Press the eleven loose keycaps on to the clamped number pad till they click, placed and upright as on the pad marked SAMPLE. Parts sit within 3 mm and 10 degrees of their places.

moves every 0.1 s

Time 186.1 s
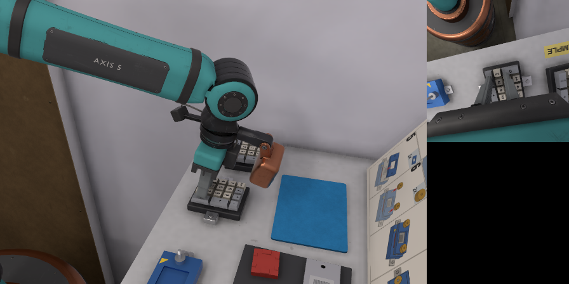C534 R492632402480598506528500596025

R499496500
hold
R499497500500500500496
R499498500
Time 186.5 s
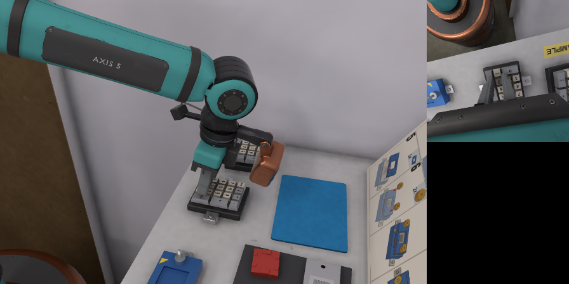C534 R492631402480598506528500596017

R499499500500500500496
hold
R499499500500500500496
hold
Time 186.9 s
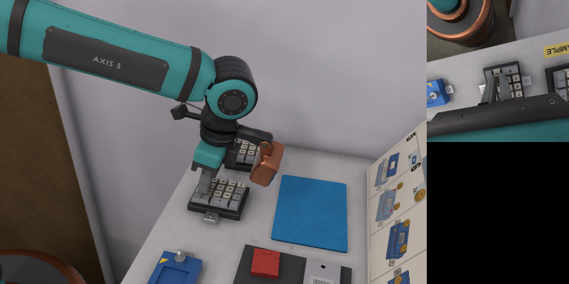C534 R492631402480598506528500596009

R499499500500500500497
hold
R499499499500500499497
R499500499
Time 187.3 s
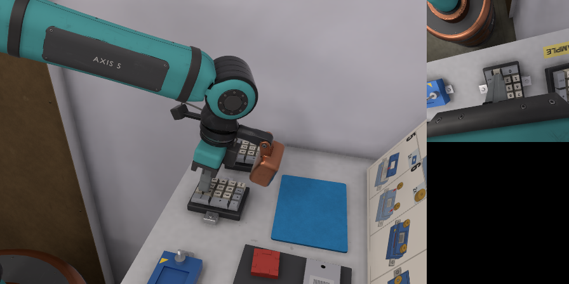C534 R492632402480598506528500596000

R499501500
R499503500
R500503500
hold
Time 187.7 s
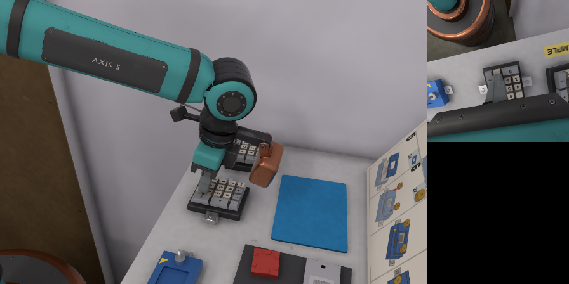C534 R491632402480598506528500596000

hold
R500500500
R500497500
R501487499
R504476498500500500523
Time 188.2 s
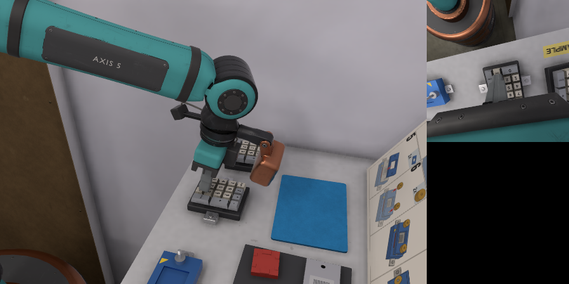C534 R492630402480598506528500596000

R516464495
R530460492500500500540
R541459489500500500537
R543462489
